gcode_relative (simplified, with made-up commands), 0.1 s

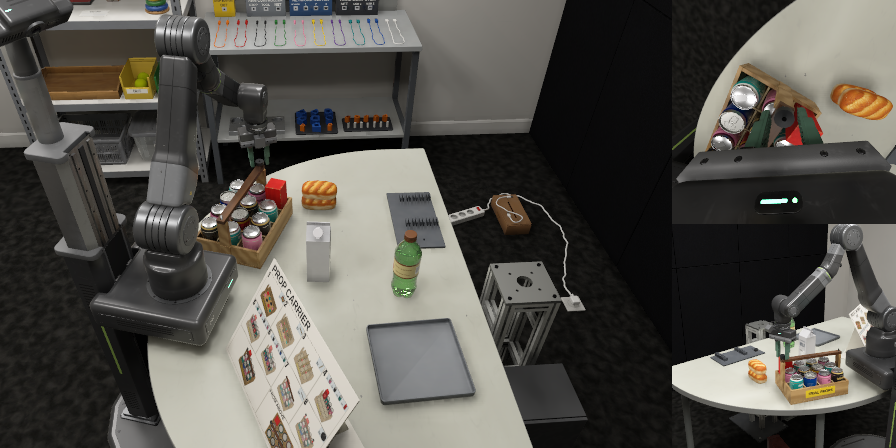R 116 493 189, 0 0 -100, 85 52 0, 36. Base. Camera 649 -879 1184, -15 74 -65, 98 22 2

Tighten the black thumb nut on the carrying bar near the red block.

G91 G1 X0.5 Y-0.2 Z0.7 A0.4 B0.1 C11.7 S35.6
